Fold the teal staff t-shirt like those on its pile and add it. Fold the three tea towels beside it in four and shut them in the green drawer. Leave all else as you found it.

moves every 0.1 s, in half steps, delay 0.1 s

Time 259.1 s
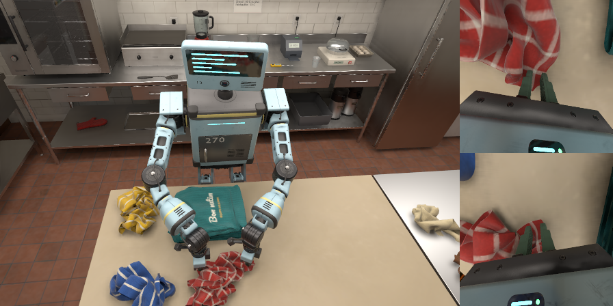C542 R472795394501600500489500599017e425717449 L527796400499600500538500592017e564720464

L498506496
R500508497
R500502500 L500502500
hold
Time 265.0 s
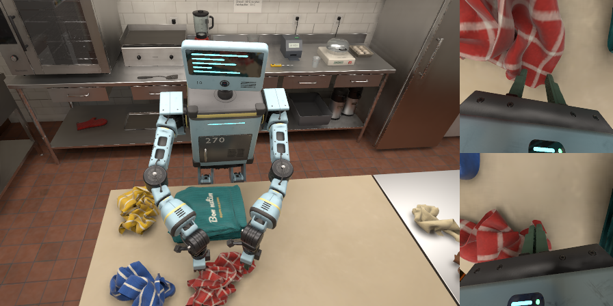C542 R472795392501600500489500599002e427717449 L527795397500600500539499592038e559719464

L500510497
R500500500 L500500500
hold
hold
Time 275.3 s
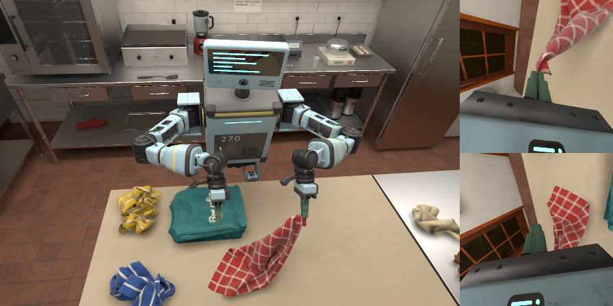C542 R494716395506583445491556583000e421681457 L576716404506583445493556583002e630685482

B497535500
B496536500
B496537500
B496538499
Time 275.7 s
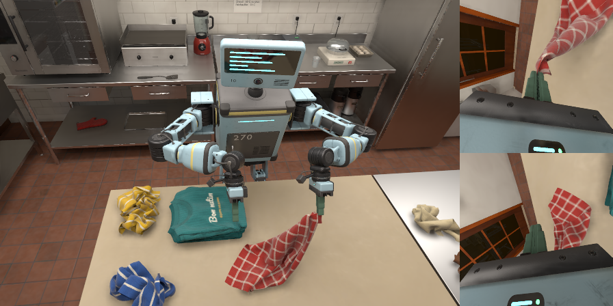C542 R510716399506583445491556583000e436681460 L591716408506583445492556583002e645685485

B497538499
B497538500
B496538500
B496538500
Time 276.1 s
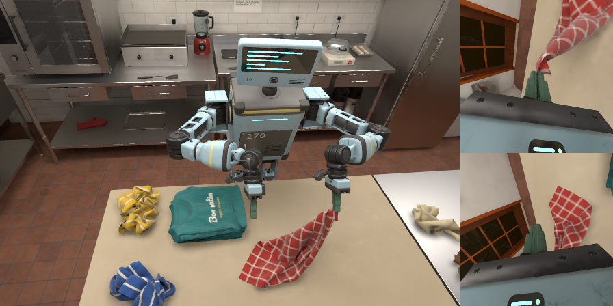C542 R526716402506583445491556583000e452681464 L608716411505583445493556583002e662685488

B496537500
B497536500
B497535499
B497534499
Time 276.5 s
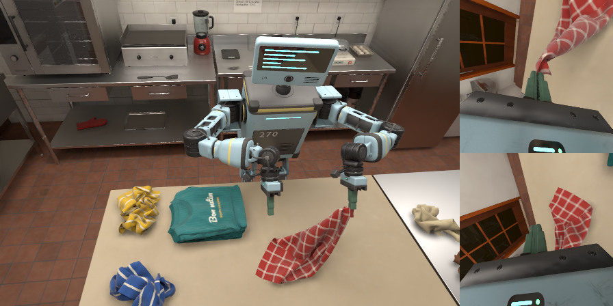C542 R542715406506583445491556583000e469681467 L624716415505583444493556583002e678685492

B497532500
B497529500
B497527500
B498525500
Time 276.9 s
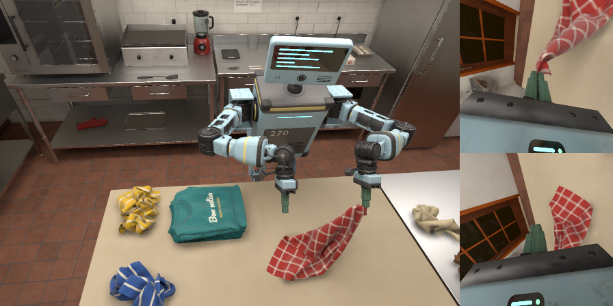C542 R556715409506583445492556583000e483681470 L638716417505583445493556583002e692685494

B498522500
B498519500
B498516500
B499513500
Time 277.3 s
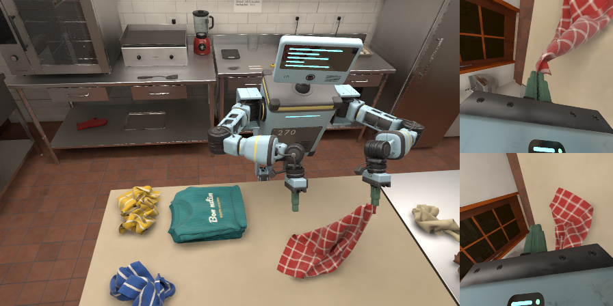C542 R565716410506583445492556583000e492681472 L647716419505583445493556583002e702685496

B499510500
B499507500
hold
hold
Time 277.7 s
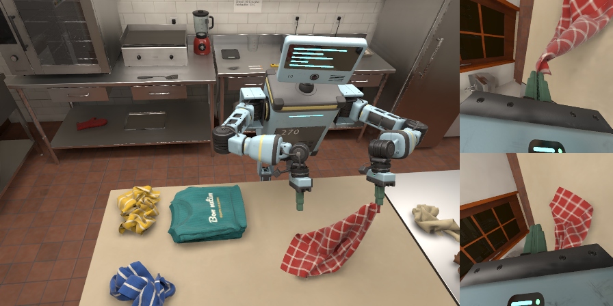C542 R569716411506583445492556583000e497681473 L651716420505583445493556583002e707685497

hold
hold
hold
hold
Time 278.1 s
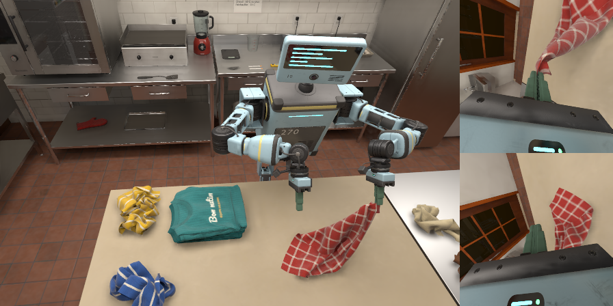C542 R568716411506583445492556583000e497681473 L650716420505583445493556583002e706685497

hold
hold
R500502503503506497500 L509506505503500500500
R503504508507514496507 L520514511507500501500
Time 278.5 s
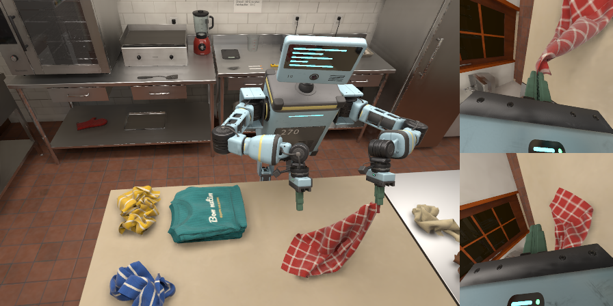C542 R568716411506583445492555583000e497681473 L650716420505583445493556583002e707685497

R505508515511522491500 L532524516510500501500
R506510520514528488505 L539530520513498501500
R506514520515530487500 L542532523514498502500
R506514522515530487504 L540534524514500502500
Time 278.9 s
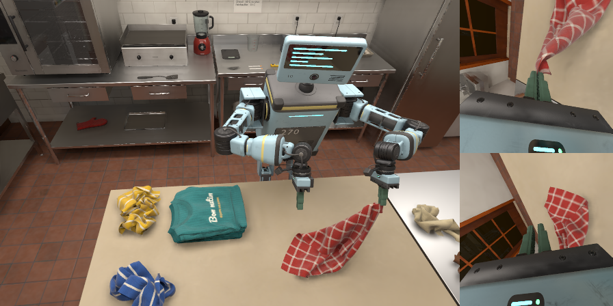C542 R570717415502587452511548587008e499682472 L658722424505588452492548587002e710687501

R508514524514530488500 L539534523514500502500
R508514524514530488503 L539536523514498502500
R508516524515530487500 L537536525516498501500
R508516524515530487503 L536536523514500500500
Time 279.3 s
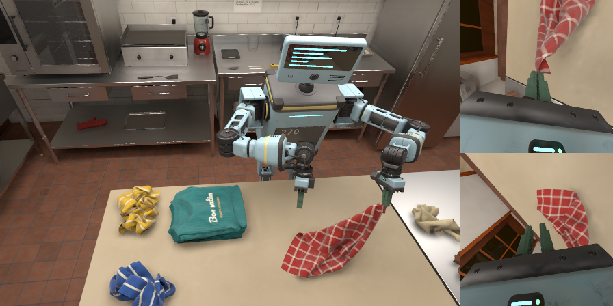C542 R571721420501592461536536586015e502683471 L667730429504592462490538592002e716690505

R509516525515530487500e508504497 L535536522513500501500
R511518527517530488503e506504497 L536540523514498502500
R511516527515532490500 L535538522514498502500
R509518528514532491504 L533540523514500502500
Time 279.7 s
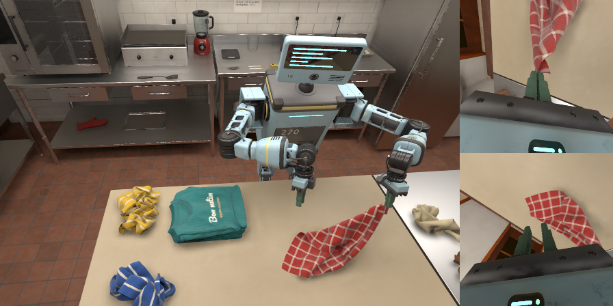C542 R573724426502596472558522578021e503685470 L674738435503596472490528595002e720693510

R509516528511532494500 L532538522513500501500
R509520528510534496503 L532542522511500500500
R509520528511534497500 L532544522511500500500
R511520529513532495504 L529544522511500503500
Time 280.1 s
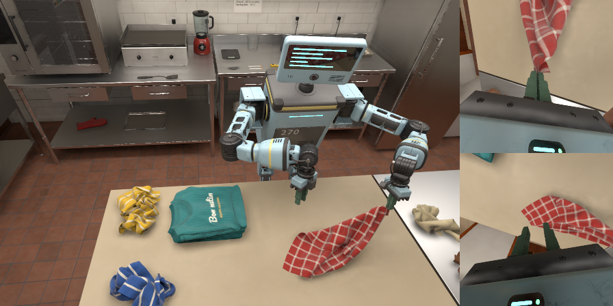C542 R576728432500598480577513562028e505688470 L682747439502598481490519598002e723697513

R512522531513534495500 L529544522511500503500
R511524532511534497503 L529544522513500501500
R511524532511534497500e507508498 L526546522513500501500
R512524534511534497503 L526546522511500500500
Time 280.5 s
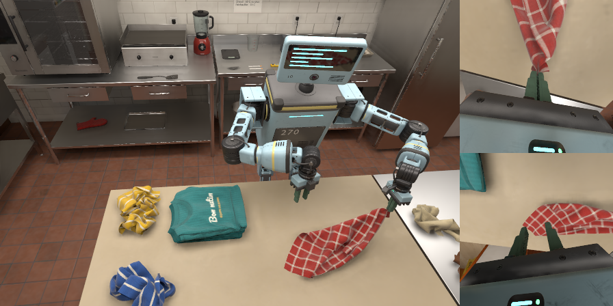C542 R578734440498600491592505538035e508691469 L688758445501600491489509599002e725701517

R514526535511534497500 L526548522510500501500
R512526534511532497500 L525548521510500501500
R511520527508526497500 L519540518510500501500
R506514520506518497500 L512526511507500501500e501500501
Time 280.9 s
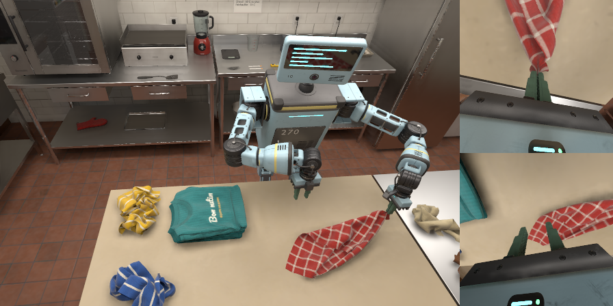C542 R581739446499600498599502517038e509694468 L693768449500600498489502599002e726703519

R503508511504510498500 L506514506
R500502503501504499503
hold
R500500500
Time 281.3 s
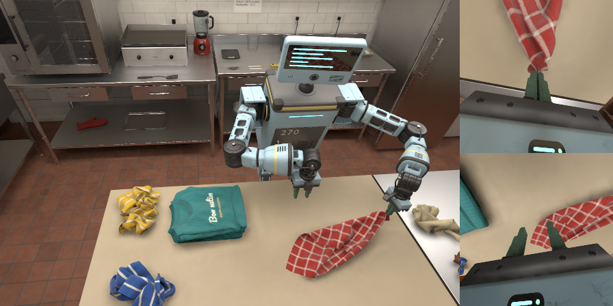C542 R582740448500600500599500510041e509696468 L694770450500600500489500599002e726703519

hold
hold
hold
hold
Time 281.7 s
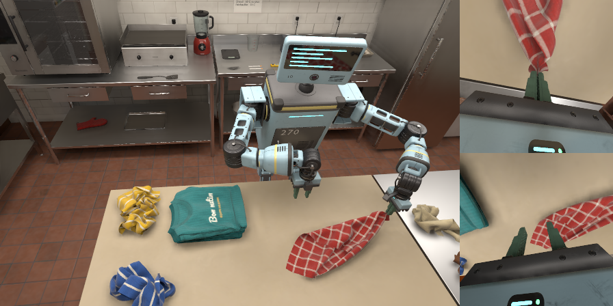C542 R582740448500600500599500510041e509696468 L694770450500600500489500599002e726703519

L500498500
hold
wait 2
L499500501
L496500502 B500501500
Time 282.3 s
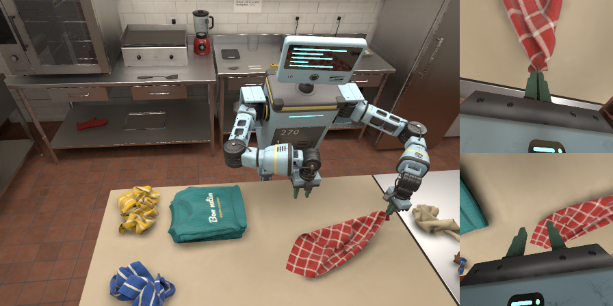C542 R582740448500600500599500511041e509696468 L694770450500600500489500599002e726703519

L493500502 B501503500
L492500503 B502505500
L490500502 B502506500
L486500503 B502507500
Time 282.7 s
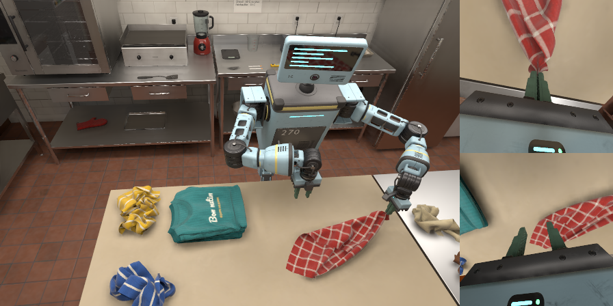C542 R583740448500600500599500511041e510696468 L694770450500600500489500599002e727703519

L480500503 B502509500
L479500505 B503510500
L479500505 B504511500
L477502503 B504512500
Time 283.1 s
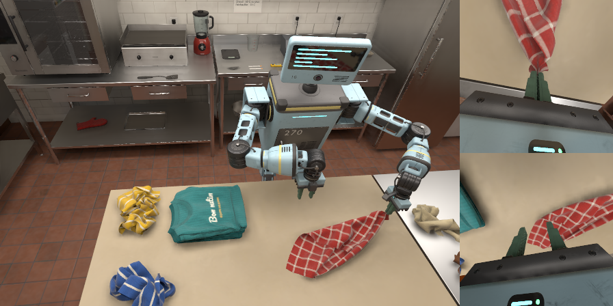C542 R587740447500600500599500511041e514696467 L694770451500600500489500599002e730704517

L473502505 B504513499
L472500506 B504514499
L472498506 B504514500
L470500505 B504515500
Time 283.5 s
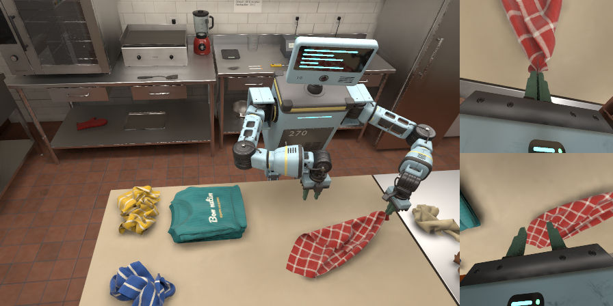C542 R592740446500600500599500510041e520696466 L694770450500600500490500599002e735704514

L468500505 B505515500
L469500506 B505515500
L469500506 B505515500
L468500508 B504516500
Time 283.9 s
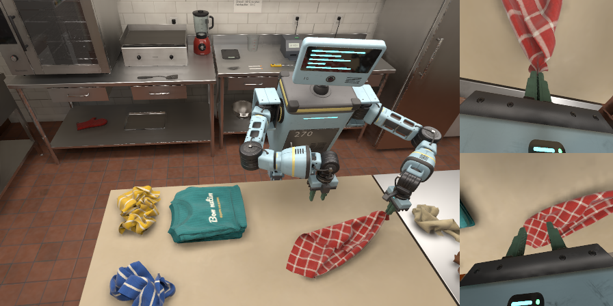C542 R599740445500600500599500510041e527696465 L694770450500600500489500599002e740705511

L469500506 B504515500
L472500506 B504515500
L470500505 B504514499
L472500504 B504513499
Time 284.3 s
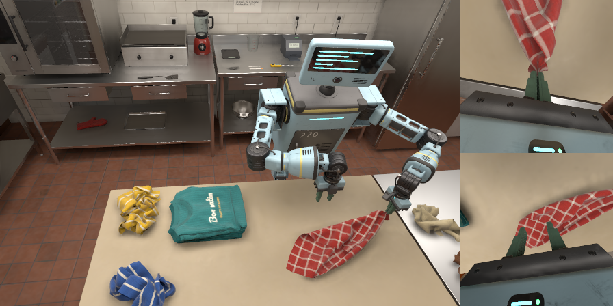C542 R606740444500600500599500510041e534696464 L694770451500600500490500599002e745706507

L476500505 B504512500
L476500505 B504512500
L479500505 B503511500
L482500505 B503509500
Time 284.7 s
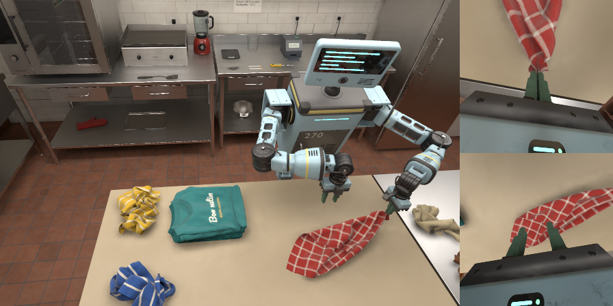C542 R612740442500600500599500510041e539696463 L694770450500600500490500599002e749706504

L485500505 B503508500
L484500502 B502507500
L489500500 B501505500
L493500502 B501503500
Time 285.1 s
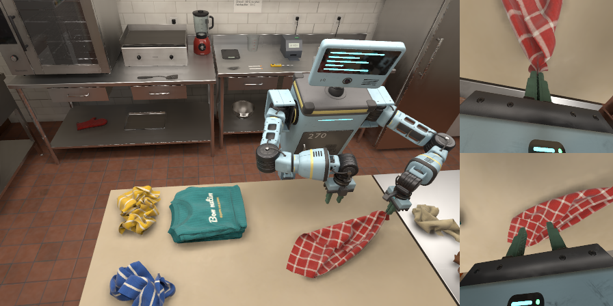C542 R616740442500600500599500510041e543696462 L694770450500600500490500599002e751707502

L494498503 B501502500
hold
hold
hold
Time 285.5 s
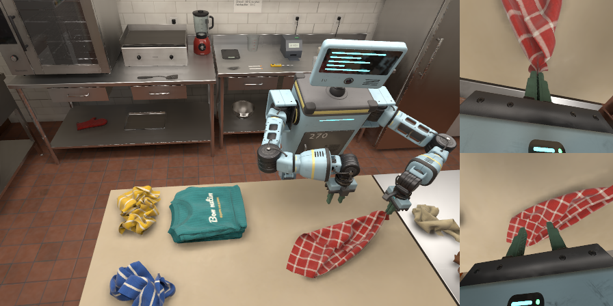C542 R617740441500600500599500510041e544696462 L694770450500600500490500599002e752707501

hold
L500500500
hold
R501502499500498500500
R506504494500490500500
R508508488500480500500
R512510481500472500500
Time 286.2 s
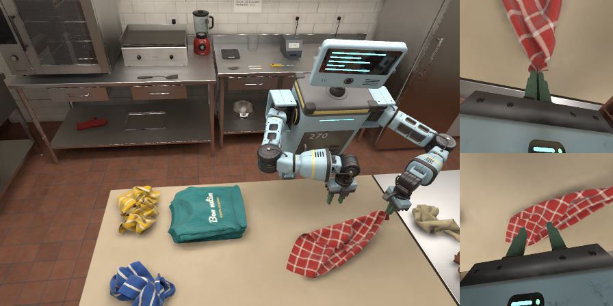C542 R617740441500600500599500513041e545696462 L694770450500600500490500599002e752707501

R516514480500466500500
R518516478499464501500
R515516478499464501500
R516514480500464500500
